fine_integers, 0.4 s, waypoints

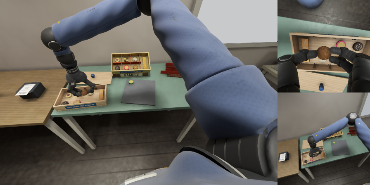R 742 81 97, 0 -1 -100, 27 96 -1, 32, tips 0 -28 159, 15 26 160, -15 26 160. Base. Camera 131 -36 630, 63 -29 -72, -42 -91 0
74188,8147,9710,4214,31112,-84,3179,0,-2836,15852,1517,2575,16006,-1517,2609,15994,0,0,0

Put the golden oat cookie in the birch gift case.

74017,8113,7080,4203,31110,-71,1680,0,-2336,15651,1517,2190,15880,-1517,2117,15795,1,0,1
